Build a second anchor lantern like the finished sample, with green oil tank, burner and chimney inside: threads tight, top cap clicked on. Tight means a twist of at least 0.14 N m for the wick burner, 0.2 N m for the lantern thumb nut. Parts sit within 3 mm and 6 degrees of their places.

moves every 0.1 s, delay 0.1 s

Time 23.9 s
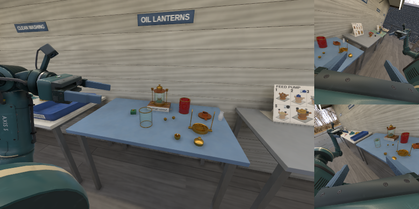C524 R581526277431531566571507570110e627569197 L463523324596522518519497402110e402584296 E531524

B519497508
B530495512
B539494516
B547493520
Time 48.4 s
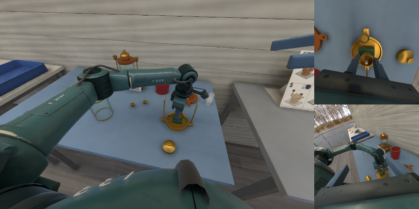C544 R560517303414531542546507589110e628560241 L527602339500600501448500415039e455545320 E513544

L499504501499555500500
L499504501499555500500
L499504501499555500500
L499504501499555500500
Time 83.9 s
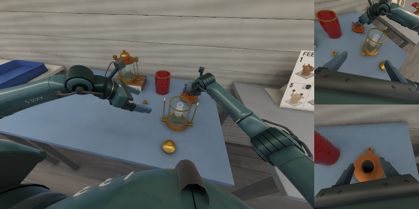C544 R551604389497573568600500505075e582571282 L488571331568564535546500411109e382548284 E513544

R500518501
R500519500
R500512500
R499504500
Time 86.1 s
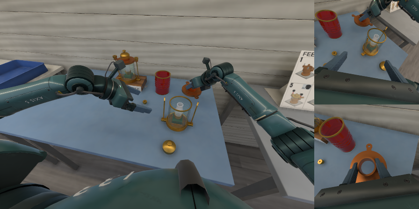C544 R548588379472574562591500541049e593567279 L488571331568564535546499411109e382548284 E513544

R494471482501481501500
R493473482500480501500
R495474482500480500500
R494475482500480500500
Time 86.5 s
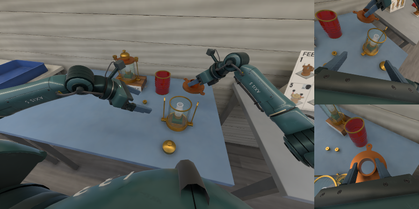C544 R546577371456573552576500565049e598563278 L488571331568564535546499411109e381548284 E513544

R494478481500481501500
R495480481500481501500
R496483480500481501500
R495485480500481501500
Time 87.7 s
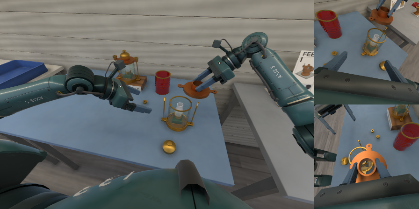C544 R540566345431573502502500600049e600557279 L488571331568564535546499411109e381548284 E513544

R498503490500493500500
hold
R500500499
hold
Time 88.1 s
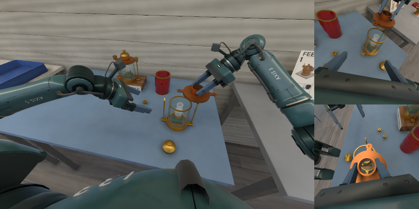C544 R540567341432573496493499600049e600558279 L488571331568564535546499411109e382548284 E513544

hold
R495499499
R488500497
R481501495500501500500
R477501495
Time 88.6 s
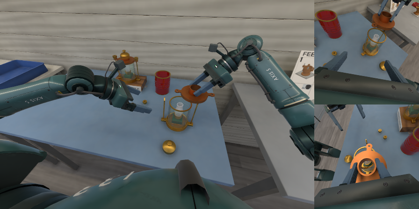C544 R536568340432573496494499600049e599558279 L488571331568564535546499411109e382548284 E513544

R476501495500501500500
R477501495500501500500e491507503
R482501496
R487501497500501501500
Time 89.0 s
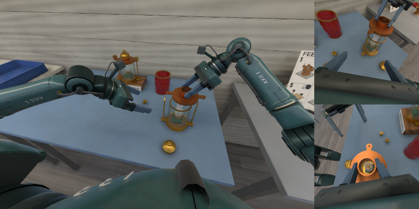C544 R527569338432573497496499600049e596561280 L488571331568564535546499411109e382548284 E513544

R493502498
R497504499
R499506500
R500508500
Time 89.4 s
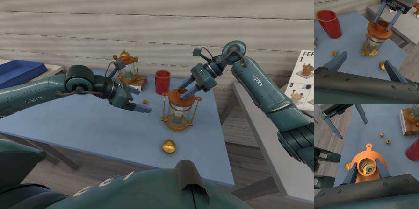C544 R524570337431573498496500600049e595562280 L488571331568564535546500411109e382548284 E513544

R501510500
R501510500
R500510500
R500511500
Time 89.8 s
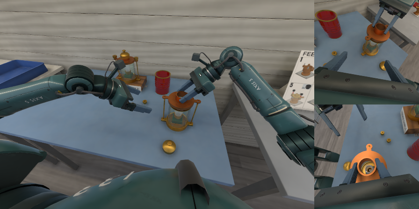C544 R524574337431573498496500600049e595564279 L488571331568564535546500411109e382548284 E513544

R501512500 L500500500
R502511501
R502508501
hold
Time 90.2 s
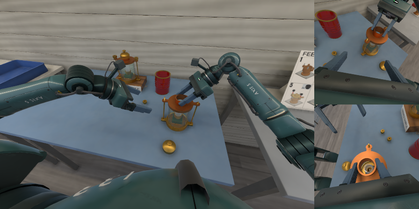C544 R524578337431572498497500600049e595567278 L488571331568564535546500411109e381548284 E513544

hold
R500504501500499498514
hold
hold
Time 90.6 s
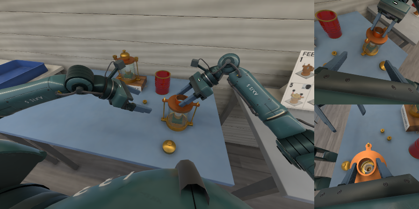C544 R524579337432573498497500600059e595567278 L488571331568564535546500411109e381548284 E513544

hold
hold
hold
R501495500 L498502503499500502500
R503489500 L496504506498499504460
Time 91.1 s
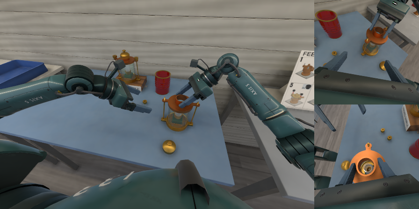C544 R524579337432573498496500600063e595567278 L488571331568564535546500411109e382548284 E513544

R508481500500501500500 L493507512495497506460
R513477499500503501500 L490510517493496509460
R522478496500507501500 L487514521492495512460
R531483494501512501500 L485516524491494514460
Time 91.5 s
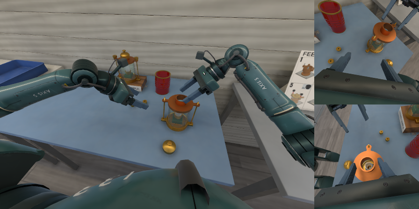C544 R528571337431573500499499600063e597564278 L484575337560574532550497413084e384548287 E513544

R539489492501515502500 L485518526491494514465
R543494491501517503500 L485519526490494514500
R545498490501518503500e530509463 L484521526490494514500
R545499489501519502500 L483522526491494514500
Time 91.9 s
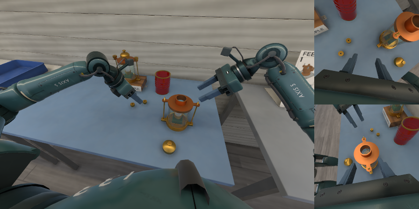C544 R545567334431571517522498597063e610564268 L477582347541588524558496419048e391550295 E513544

R546500489500518502500 L483523527491494514500
R546501489500518502500 L484524527491494514500
R547502489501518503500 L484526526491494514500
R547503489501519503500 L485528525491495513500
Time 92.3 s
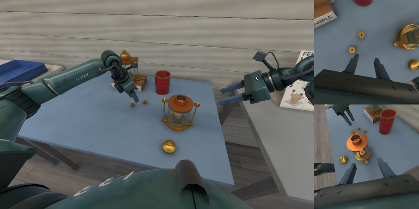C544 R564567329437568536548498588063e621566251 L470593359521597514565497424045e400551303 E513544

R548505488501519502500 L486526524491495512500
R548506488501518502500 L488524521493495511500
R547507489501517502500 L491518515495497509500
R543507490501515502500e509487461 L494511510497498506500
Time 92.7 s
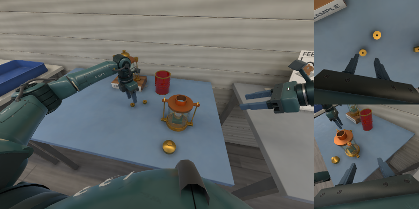C544 R584569324446565553570499572063e629563230 L465603368504600502571499430045e412553310 E513544

R532506492501511501500
R520504495500507500500 L500502501
R509502498500504500500
hold
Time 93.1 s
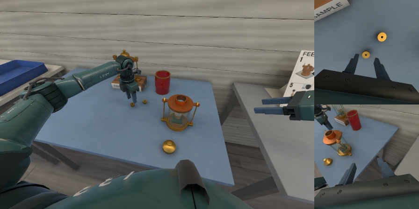C544 R596571321454564561579500561063e632558217 L464605369500600500572500430045e416553312 E513544

hold
hold
R500500500 L499503500
L498507500
L498513500
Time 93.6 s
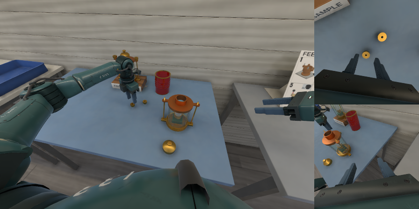C544 R596571321454564561580500560063e633557217 L464606369500600500572500430045e416553312 E513544

L499516500500500500487
L500519500
L500519500
L500512500
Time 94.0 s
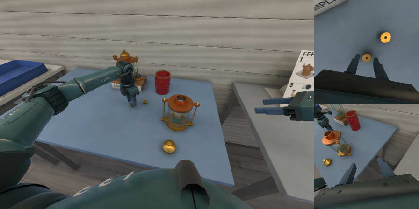C544 R596571321454564561580500560063e633557217 L463612370500600500572500431035e416556311 E513544

hold
hold
L500500500500500500486
L500500500
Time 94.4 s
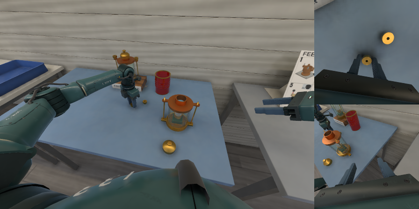C544 R596571321454564561580500560063e633557217 L463615370500600500572500430032e416557311 E513544

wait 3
L500500500500500500492
hold
hold
L500495500
L501490500
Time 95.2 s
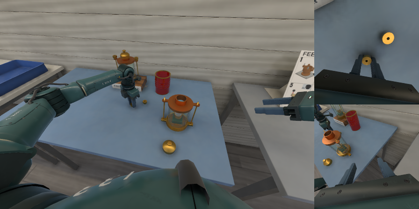C544 R596571321454564561580500560063e633557217 L463615370500600500572500431025e416557311 E513544

L505480498500498500500
L511472496500495500500
L520466492500491500500
L528464488500487500500
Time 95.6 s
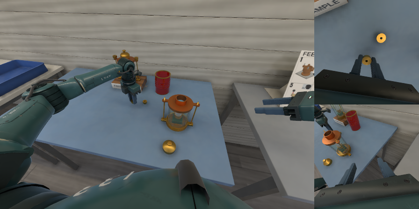C544 R596571321454564561580500560063e633557217 L466606368500600500575500434025e416554312 E513544

L534462486500485500500
L536462484500485500500
L537463483499484501500
L538463482500484501500e523480510
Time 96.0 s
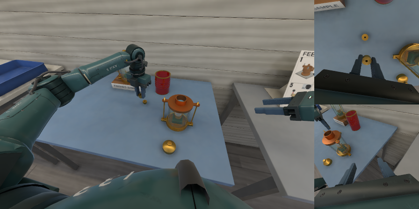C544 R596571321454564561580500560063e633557217 L481590362500600500588500452025e422549315 E513544

L539464482500484500500e522473509
L538466481500484500500e523469508
L539468481500484500500e525468507
L540470480500483500500e528469504
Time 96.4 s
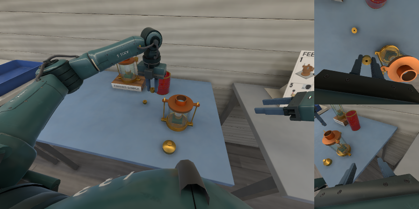C544 R596571321454564561580500560063e633557217 L497575354500600501597500474025e432539319 E513544

L542474479500483500500e531470502
L544478478500482500500e534475500
L546482478500482500500e536481498
L547490477500481500500
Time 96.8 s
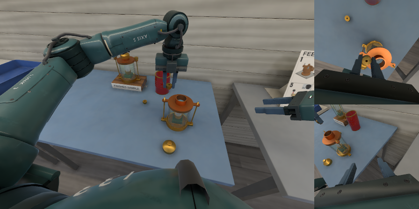C544 R596571321454564561580500560063e633557217 L516564345500600501600500499025e445527320 E513544

L548498477500481500500
L548506477500482499500
L544513479500483499500
L538517482500485500500
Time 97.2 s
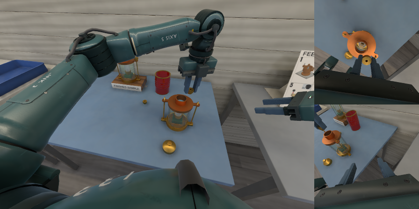C544 R596571321454564561580500560063e633557217 L536565335500600500597500526025e462524318 E513544

L527516487501490500500
L516511492501494499500
L507505497500497499500
hold
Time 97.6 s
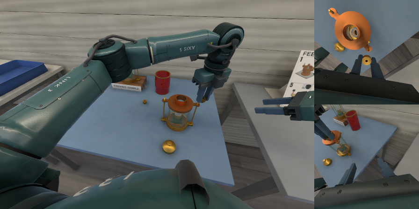C544 R596571321454564561580500560063e633557217 L546570331500600501592499539025e473526315 E513544

hold
hold
L498500504
L497500507
L497501510
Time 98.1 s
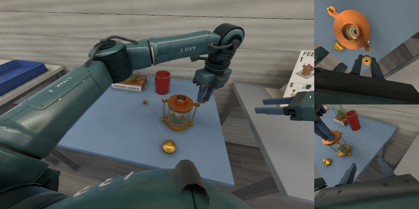C544 R596571321454564561580500560063e633557217 L546571331500600500592500539025e473526315 E513544

L497501510
L497501507
L498502504
L499505502
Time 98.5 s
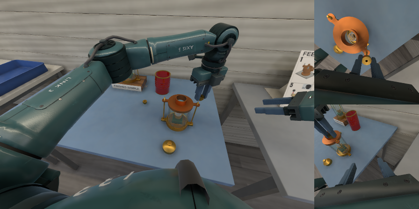C544 R596571321454564561580500560063e633557217 L545571335500600500592500539025e473527316 E513544

L500509500
L500511500
L500511500
L500511500
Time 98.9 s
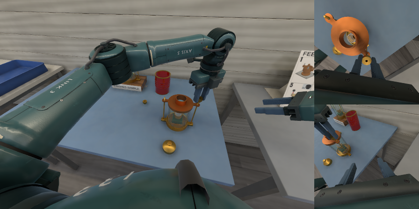C544 R596571321454564561580500560063e633557217 L544574335500600500592500539025e473528316 E513544

L500511500500503500500
L500506500500523500500
L500503500500544500500
L501503500500555500500
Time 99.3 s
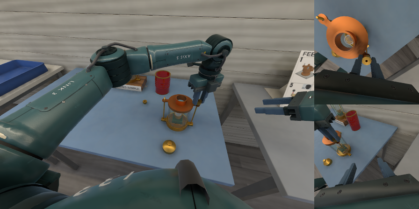C544 R596571321454564561580500560063e633557217 L545578335500600500596500527025e472530316 E513544

L501503500500557499500
L500503500500557499500
L500502500500557500500
L500502500500558500500
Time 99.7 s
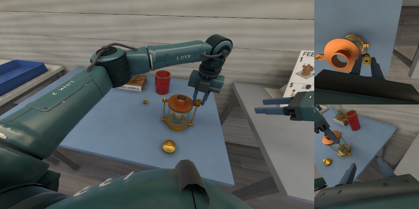C544 R596571321454564561580500560063e633557217 L545578335501600500586500449025e472530316 E513544

L500502500500558500500
L500502500500557500500
L500502500500557500500
L500502500499558500500
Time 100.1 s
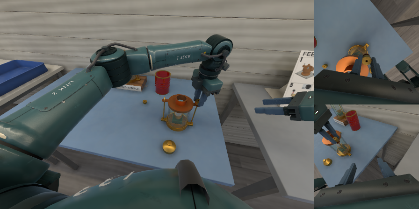C544 R596571321454564561580500560063e633557217 L544578335500600501521501402025e472530316 E513544

L500502500499558500500
L500502500500557500500
L500502500500557500500
L500502500499558500500
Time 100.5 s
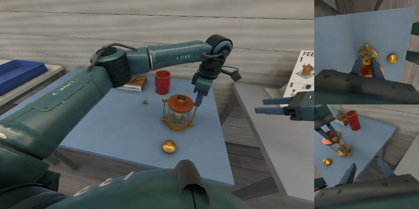C544 R596571321454564561580500560063e633557217 L544578335500600501442501419025e472530316 E513544

L500502500499558500500
L500502500500557500500
L500502500500557500500
L500502500499558500500
